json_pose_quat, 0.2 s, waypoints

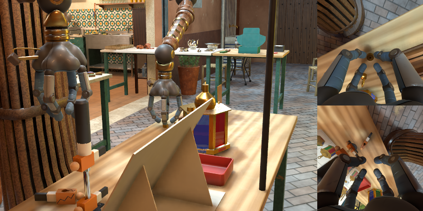R 416 -427 238, 0 0 -100, -25 97 0, 40, tips 0 -30 179, 29 0 179, 0 29 179, -30 0 179. L 400 227 37, 0 0 -100, -33 94 0, 39, tips 0 29 179, 29 0 179, 0 -30 178, -29 0 179. Base. Camera 1033 -1124 474, -43 87 -24, 90 44 -2
{"right": {"position": [0.416, -0.427, 0.238], "rotation": [0.001, -0.127, 0.992, -0.001], "gripper": 0.040, "thumb": [0.000, -0.030, 0.179], "index": [0.029, 0.000, 0.179], "middle": [0.000, 0.029, 0.179], "ring": [-0.030, 0.000, 0.179]}, "left": {"position": [0.400, 0.227, 0.037], "rotation": [0.001, 0.168, -0.986, 0.001], "gripper": 0.039, "thumb": [0.000, 0.029, 0.179], "index": [0.029, 0.000, 0.179], "middle": [0.000, -0.030, 0.178], "ring": [-0.029, 0.000, 0.179]}, "base": [0.000, 0.000, 0.000]}

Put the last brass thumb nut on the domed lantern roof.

{"right": {"position": [0.416, -0.426, 0.238], "rotation": [0.002, -0.131, 0.991, 0.001], "index": [0.030, 0.000, 0.179], "middle": [0.000, 0.030, 0.179]}, "left": {"position": [0.400, 0.227, 0.020], "rotation": [0.000, 0.169, -0.986, 0.001], "gripper": 0.032, "thumb": [0.000, 0.025, 0.179], "index": [0.024, 0.000, 0.179], "middle": [0.000, -0.026, 0.178], "ring": [-0.024, 0.000, 0.179]}}
